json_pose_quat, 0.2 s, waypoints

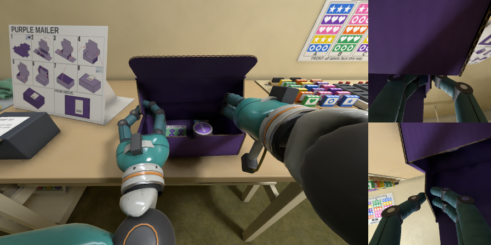R 448 -125 894, 94 -7 -34, 13 98 16, 8, tips 0 -14 145, 12 10 146, -12 12 147. L 454 94 877, 96 21 16, -19 98 -10, 0, tips 0 7 145, 12 -6 146, -12 -8 146. Base. Head 0 38. Camera 194 0 1043, 79 0 -62, 0 -100 0
{"right": {"position": [0.448, -0.125, 0.894], "rotation": [0.576, 0.102, 0.811, 0.028], "gripper": 0.008, "thumb": [0.000, -0.014, 0.145], "index": [0.012, 0.010, 0.146], "middle": [-0.012, 0.012, 0.147]}, "left": {"position": [0.454, 0.094, 0.877], "rotation": [0.762, -0.102, 0.639, 0.040], "gripper": 0.000, "thumb": [0.000, 0.007, 0.145], "index": [0.012, -0.006, 0.146], "middle": [-0.012, -0.008, 0.146]}, "base": [0.000, 0.000, 0.000], "head": [0.001, 0.662]}

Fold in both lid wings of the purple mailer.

{"right": {"position": [0.421, -0.148, 0.906], "rotation": [0.517, 0.133, 0.842, 0.079], "gripper": 0.049, "thumb": [0.000, -0.040, 0.144], "index": [0.012, 0.034, 0.147], "middle": [-0.012, 0.034, 0.147]}, "left": {"position": [0.454, 0.094, 0.876], "rotation": [0.760, -0.104, 0.640, 0.041], "thumb": [0.000, -0.022, 0.126], "index": [0.012, 0.015, 0.135], "middle": [-0.012, 0.015, 0.134]}}
